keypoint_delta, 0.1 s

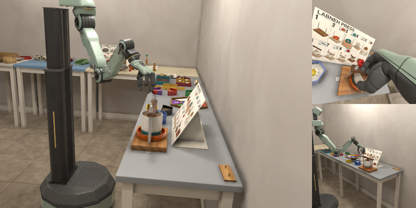R -39 372 1505, 0 100 0, 85 0 -53, 35, tips 19 28 149, 29 78 149, 8 84 150, -14 48 80. Base. Camera 632, 2 29 96, 100 -5 0

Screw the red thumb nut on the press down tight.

R515502524493499499505499501t500500500i501502500m500500500r500500500 B500500500
